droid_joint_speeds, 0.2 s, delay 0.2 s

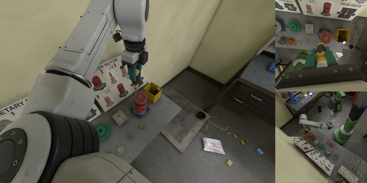R joints -60 82 72 83 -79 -107 107, 834 164 357, 0 0 -100, 80 -61 0, 31. Torso joints 586. Base. Head -6 52. Camera 517 187 650, 61 -6 -79, -10 -99 0

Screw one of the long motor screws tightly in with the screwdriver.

[0.00, -0.02, -0.01, 0.00, 0.03, -0.01, -2.15, 0.77, 0.008, 0.000, 0.000, 0.00, 0.00, 0.00]
